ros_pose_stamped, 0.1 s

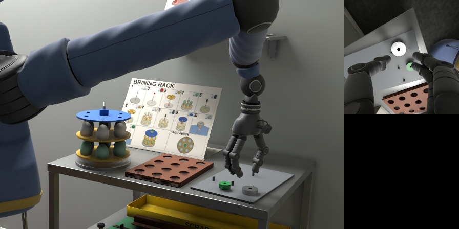R 780 -275 887, 0 1 -100, -100 3 0, 54, tips 0 -39 177, 15 37 178, -15 38 178. Base. Camera -305 -1405 1358, 56 80 -20, 82 -57 4
pose: {position: {x: 0.7795, y: -0.2753, z: 0.8874}, orientation: {x: -0.697, y: 0.717, z: 0.003, w: 0.001}}
gripper: {position: 0.0541}
thumb: {thumb_x: 0.0000, thumb_y: -0.0391, thumb_z: 0.1767}
index: {index_x: 0.0152, index_y: 0.0373, index_z: 0.1778}
middle: {middle_x: -0.0152, middle_y: 0.0377, middle_z: 0.1778}
base: {forward: 0.0000, left: 0.0000, turn_left: 0.000}

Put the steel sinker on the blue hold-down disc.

pose: {position: {x: 0.7880, y: -0.2883, z: 0.8796}, orientation: {x: -0.703, y: 0.711, z: 0.000, w: 0.003}}
gripper: {position: 0.0540}
thumb: {thumb_x: 0.0000, thumb_y: -0.0392, thumb_z: 0.1767}
index: {index_x: 0.0152, index_y: 0.0374, index_z: 0.1778}
middle: {middle_x: -0.0152, middle_y: 0.0378, middle_z: 0.1777}
base: {forward: 0.0000, left: -0.0001, turn_left: 0.000}
